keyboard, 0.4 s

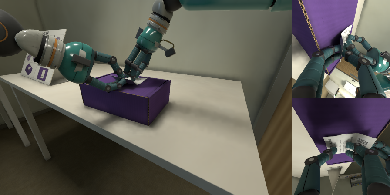R -40 98 406, -45 89 8, -40 -12 -91, 20, tips 0 -19 145, 12 19 146, -12 18 147. L -76 94 349, 68 47 57, 23 -87 44, 0, tips 0 6 146, 12 -7 147, -12 -7 146. Base. Head 0 24. Camera 202, 0 41 91, 100 0 0

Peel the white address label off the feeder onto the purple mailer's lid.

R> z2 thumb 0 -1 0 L> r3 thumb 0 11 4 index 0 -12 5 middle 0 -8 3
